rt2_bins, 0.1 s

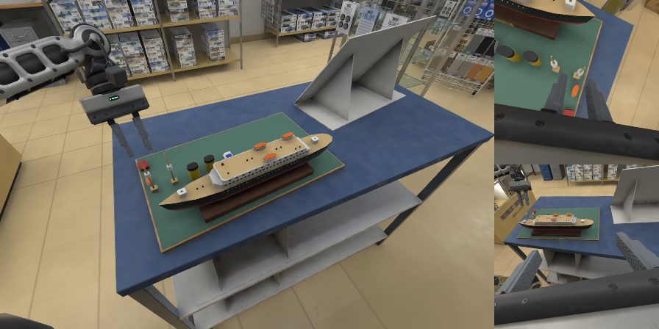R 339 -323 331, 55 74 -40, 82 -57 8, 110. L 415 329 123, -37 -40 -84, -74 68 0, 28. Base. Head 13 46. Camera 119 18 444, 68 16 -72, 22 -97 0

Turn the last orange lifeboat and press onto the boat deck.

0 128 128 128 128 128 128 0 127 131 116 129 130 116 189 128 128 128 128 128
